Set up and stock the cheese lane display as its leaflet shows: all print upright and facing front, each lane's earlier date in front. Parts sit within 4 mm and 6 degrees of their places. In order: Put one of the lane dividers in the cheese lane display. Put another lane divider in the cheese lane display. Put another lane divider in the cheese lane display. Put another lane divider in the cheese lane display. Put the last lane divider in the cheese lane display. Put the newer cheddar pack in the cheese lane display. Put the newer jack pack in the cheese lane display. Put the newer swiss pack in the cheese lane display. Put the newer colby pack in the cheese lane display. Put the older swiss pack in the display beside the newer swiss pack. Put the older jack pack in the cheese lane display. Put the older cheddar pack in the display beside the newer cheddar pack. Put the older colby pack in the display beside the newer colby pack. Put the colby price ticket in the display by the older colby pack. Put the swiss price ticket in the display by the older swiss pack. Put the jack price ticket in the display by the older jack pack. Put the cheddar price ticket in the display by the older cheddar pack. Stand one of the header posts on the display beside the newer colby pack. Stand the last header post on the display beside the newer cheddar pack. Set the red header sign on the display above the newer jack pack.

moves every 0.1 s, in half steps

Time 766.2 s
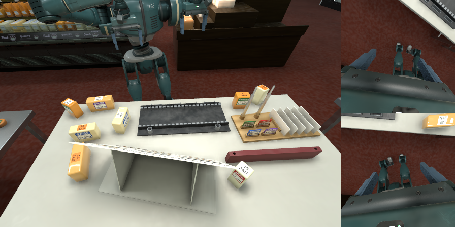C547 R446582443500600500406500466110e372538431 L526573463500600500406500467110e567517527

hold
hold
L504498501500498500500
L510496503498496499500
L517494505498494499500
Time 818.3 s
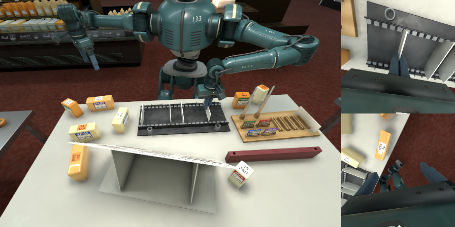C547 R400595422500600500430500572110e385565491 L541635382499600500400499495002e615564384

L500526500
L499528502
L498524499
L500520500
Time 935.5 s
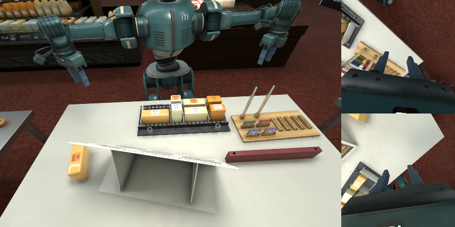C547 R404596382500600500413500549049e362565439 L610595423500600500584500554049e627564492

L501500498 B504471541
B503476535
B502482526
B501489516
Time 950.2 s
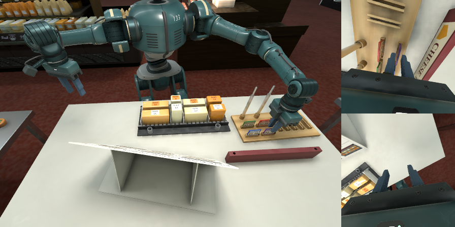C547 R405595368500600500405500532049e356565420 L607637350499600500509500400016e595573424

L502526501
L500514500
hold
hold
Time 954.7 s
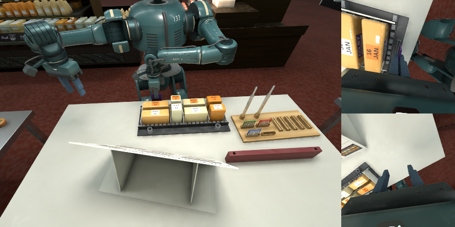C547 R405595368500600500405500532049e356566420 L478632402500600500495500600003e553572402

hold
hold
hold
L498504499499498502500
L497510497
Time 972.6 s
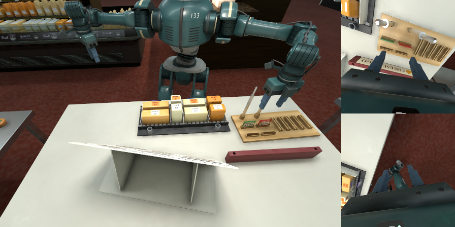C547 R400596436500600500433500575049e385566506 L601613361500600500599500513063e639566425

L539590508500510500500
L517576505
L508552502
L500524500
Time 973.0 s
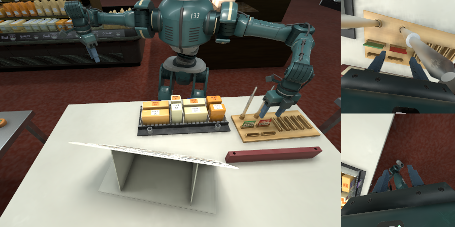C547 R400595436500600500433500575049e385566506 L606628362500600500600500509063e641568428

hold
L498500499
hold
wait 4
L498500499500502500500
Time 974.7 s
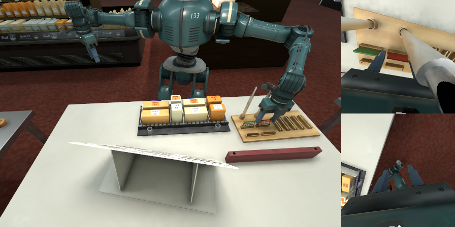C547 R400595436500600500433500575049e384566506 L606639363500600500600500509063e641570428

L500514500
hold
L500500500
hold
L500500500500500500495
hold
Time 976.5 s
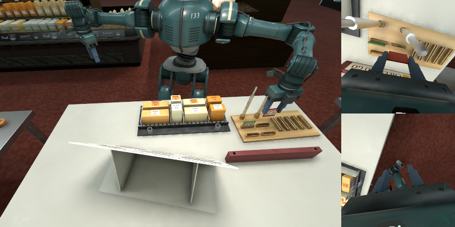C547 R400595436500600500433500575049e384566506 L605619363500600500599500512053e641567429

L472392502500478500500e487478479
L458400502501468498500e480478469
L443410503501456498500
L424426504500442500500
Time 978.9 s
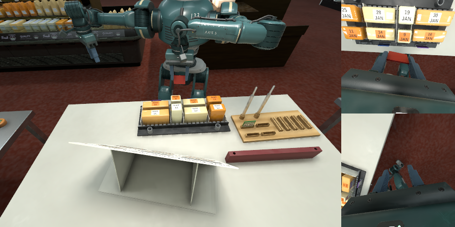C547 R400595436500600500433500575049e384566506 L506604399501600500400501509053e580552387

L477604520499476502500e471542493
L486606512499484502500
L491600508499490502500
L497576503
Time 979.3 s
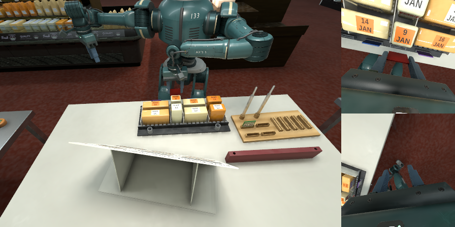C547 R400595436500600500433500575049e384566506 L502626402500600500400500496053e575562385

L499550502
L500524500500500500500
hold
hold
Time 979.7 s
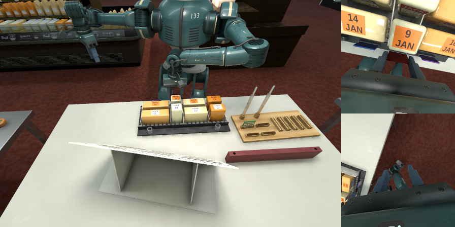C547 R400595436500600500433500575049e384566506 L502633403500600500400500495053e574566385

hold
L500506500
L501516502
L501520502
L500518500
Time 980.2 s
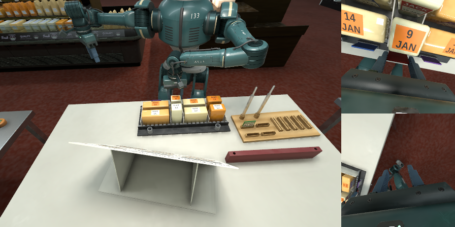C547 R400595436500600500433500575049e384566506 L502635403500600500400500495053e574568385

L499514496
L499512496
L501510496
L501510498
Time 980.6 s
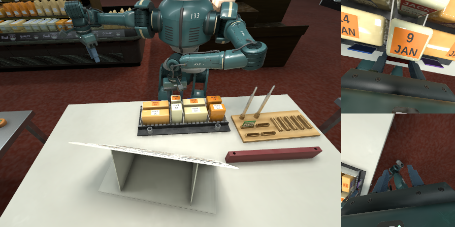C547 R400595436500600500433500575049e384566506 L502638402500600500400500495053e574569385

L499512502
L499512504
L499510502
L501508502
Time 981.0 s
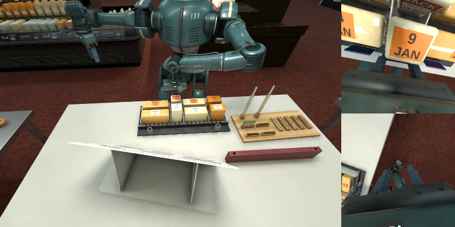C547 R400595436500600500433500575049e384566506 L502640402500600500400500495053e574571386

L501506502
hold
hold
L499500502
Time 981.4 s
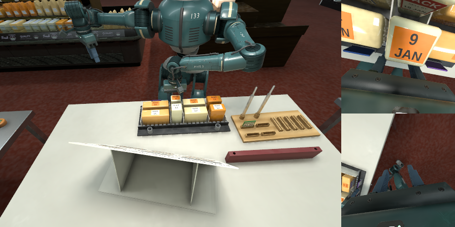C547 R400595436500600500433500575049e384566506 L502641402500600499400500495053e574571386

L499500502502500501510
L499500502502500501508
hold
hold
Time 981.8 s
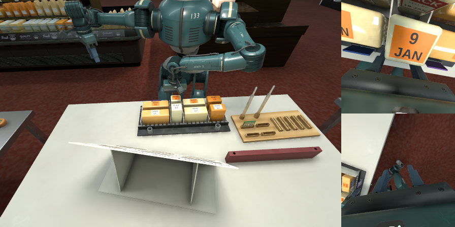C547 R400595436500600500433500575049e384566506 L502641403500600500400500495061e574571386

L501498498
L500484500
L500466500e501472498
L500446500
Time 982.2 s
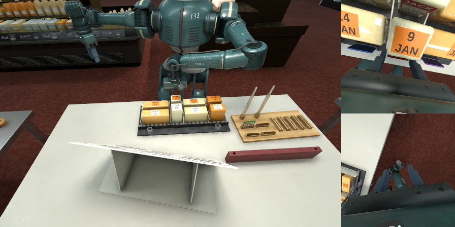C547 R400596436500600500433500575049e384566506 L502636403500600500400500495061e574569385

L501432498500502500500
L505414489500510500500
L512402474500520500500
L522408450500538500500
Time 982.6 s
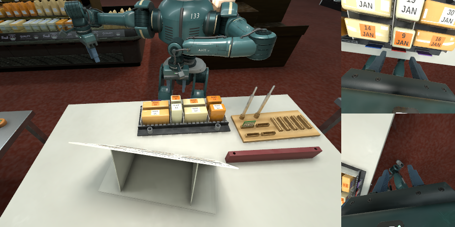C547 R400595436500600500433500575049e384566506 L504618399499600500400499506061e577560386

L532426428501556498500
L541456412501572498500
L546480405501580498500
L551496407500582500500
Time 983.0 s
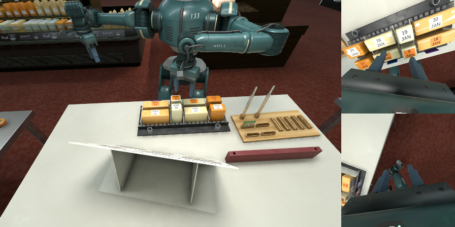C547 R400595436500600500433500575049e384566506 L513610381499600501416499554061e587557387

L555500414500582500500e543504509
L561500424499584498500
L563500431499584498500
L566500441500584500500
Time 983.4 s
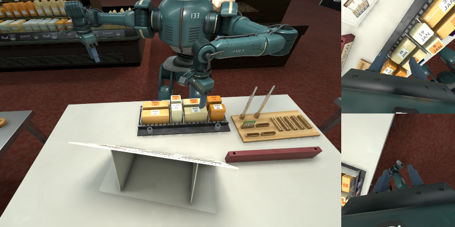C547 R400595436500600500433500575049e384566506 L524609367500600500454500589061e596558389

L570500448500582500500
L577500459500582500500
L581500466501584498500e550502522
L585500476501584498500e554498527
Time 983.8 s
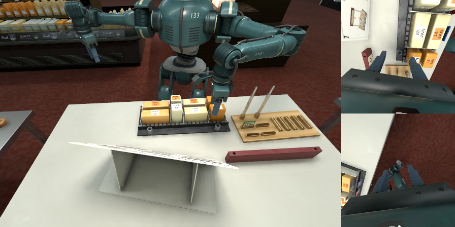C547 R400595436500600500433500575049e384566506 L542609357500600500520500598061e606560393

L587500483500584500500
L592500493500582500500
L596500500500582500500
L600502508501584498500
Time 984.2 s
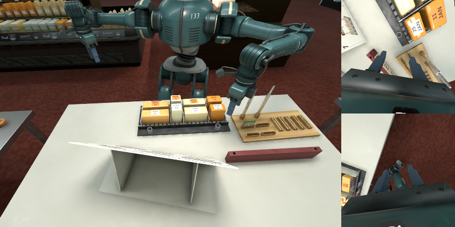C547 R400595436500600500433500575049e384566506 L562610356499600500571501570061e619561401

L604504515501584498500
L602520521500580500500
L596540521502574501500
L574568516501558498500e542516546
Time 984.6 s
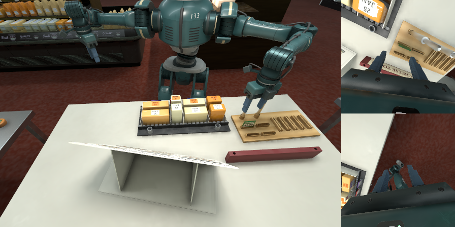C547 R400595436500600500433500575049e384566506 L583615360499600500597501523061e632564414

L549586511501540498500e525514533
L525576506500522500500
L510552501
L502526501
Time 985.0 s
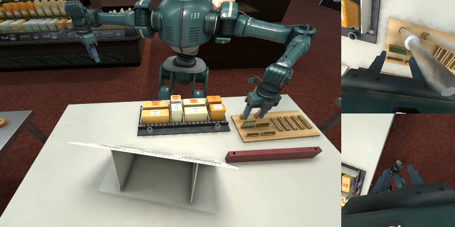C547 R400595436500600500433500575049e384566506 L587629361500600500600500509061e635567418

hold
hold
hold
L498508499500500500503
L498520499
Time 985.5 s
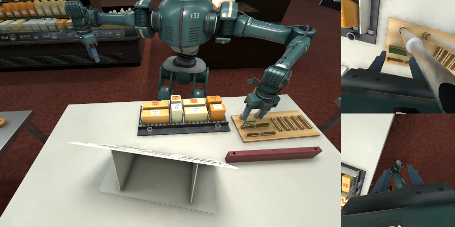C547 R400595436500600500433500575049e384566506 L587631361500600500600500509061e635567418

L498536501
L499542502
L500540500500502500503
L500530500500502500503
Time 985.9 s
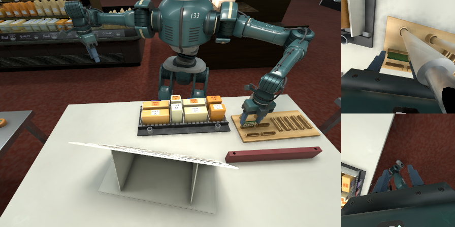C547 R400595436500600500433500575049e384566506 L587639361500600500600500509064e635569418

L500516500
hold
L500500500
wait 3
L500500500500500500495
hold
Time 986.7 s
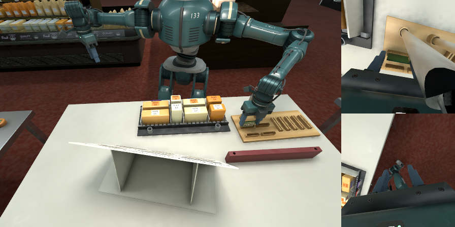C547 R400595436500600500433500575049e384566506 L587640361500600500600500509064e634570417

L500500500500500500495
hold
L500500500500500500495
hold
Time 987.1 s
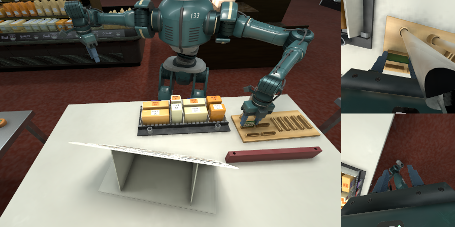C547 R400595436500600500433500575049e384566506 L587640361500600500600500509054e634570417

L500500500500500500495
hold
L500490500
L500476500
L500456500500498500500
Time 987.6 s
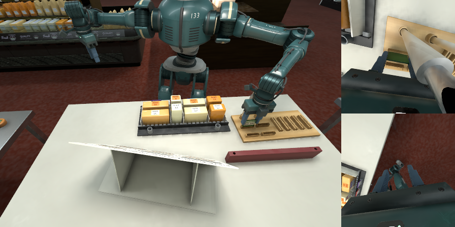C547 R400595436500600500433500575049e384566506 L587637361500600500600500509053e635569418

L498436499
L494416498500496500500
L488402498500490500500
Re500502500 L475396499500476500500e490468486
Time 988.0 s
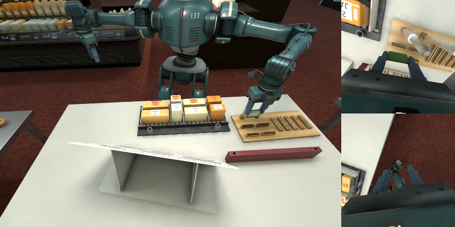C547 R400595436500600500433500575049e384566506 L586621361500600499599500513053e635566418

L459398498500460500500
L440416496500444500500
L426444496502432501500
L420470496500424500500
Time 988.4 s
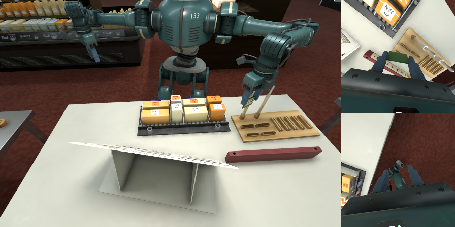C547 R400595436500600500433500575049e384566506 L572603361500600500584500554053e629560411

L419488498500420500500
L424496502500418500500e455488461
L433500509500418500500e461486469
L441500515498420501500e471488479
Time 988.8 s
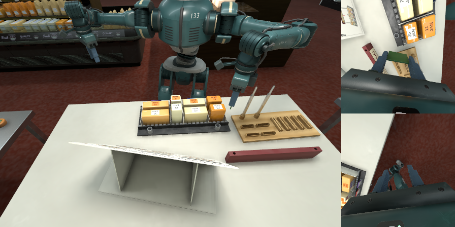C547 R400596436500600500433500575049e384566506 L557602361500600500541500591053e620557402

L447502523498420501500
L454500528499418502500
L462500534500418500500
L471500541500420500500
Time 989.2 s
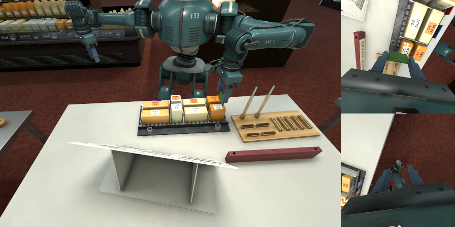C547 R400595436500600500433500575049e384566506 L548602368500600500484500599053e616557399

L477500549500420500500e496492499
L485500556499418502500e506490506
L494500561499418502500e510492509
L500500567499420502500e517492513
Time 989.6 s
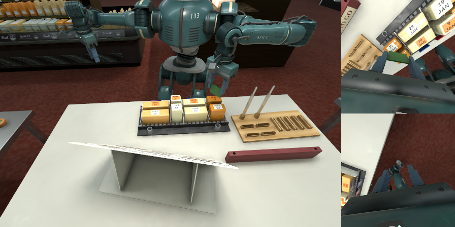C547 R400596436500600500433500575049e384566506 L545602378500600499438500578053e617555400

L507500573502420501500e520490517
L514508577502418501500
L517524581502418501500
L516548576500426500500
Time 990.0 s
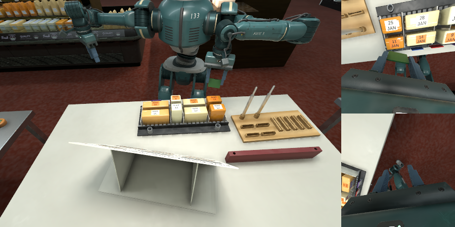C547 R400595436500600500433500575049e384566506 L548606396500600500403500524053e622554404

L514576563500440500500
L509596545502456501500
L504604526502472501500
L502590515500486500500e499536496
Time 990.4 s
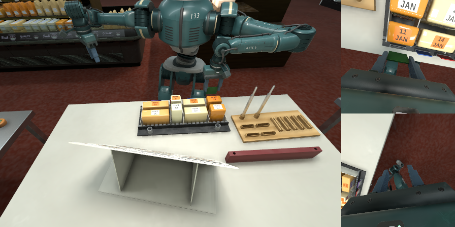C547 R400595436500600500433500575049e384566506 L549623404500600501400500497053e624562406

L500564506e499520496
L499536502
L500514500
hold
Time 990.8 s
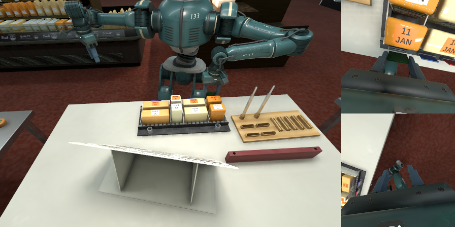C547 R400595436500600500433500575049e384566506 L549632405500600500400500495053e623566405

hold
hold
L501506498499500502500
L501512496
L502516499
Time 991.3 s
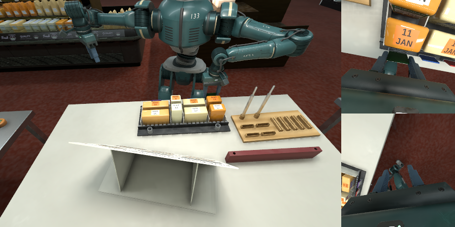C547 R400595436500600500433500575049e384566506 L550633405499600500400499495053e624566405

L502516501
L500514500
L501512498
L501512496
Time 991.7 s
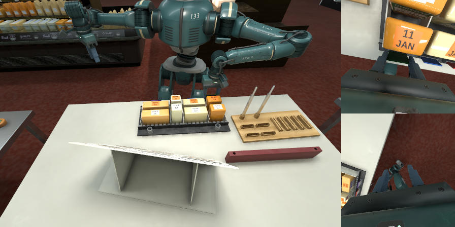C547 R400595436500600500433500575049e384566506 L550637404499600500400499495053e624568405

L499510496
L499510496
L499510498
L500512500
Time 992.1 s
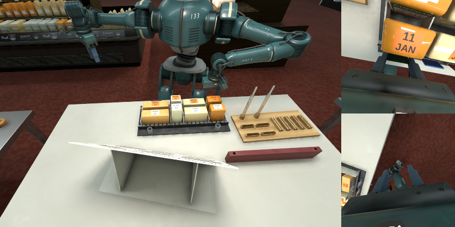C547 R400595436500600500433500575049e384566506 L550639404499600500400499495053e624569405

L499512502
L499510502
L499508502
hold
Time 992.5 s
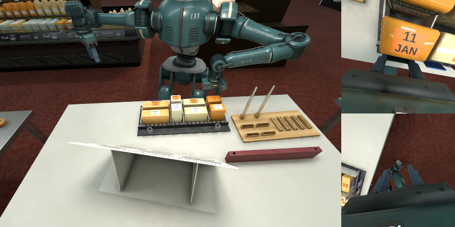C547 R400595436500600500433500575049e384566506 L550641404499600500400499495053e623570405

hold
hold
L500500500500500500510
L500500500500500500508
hold
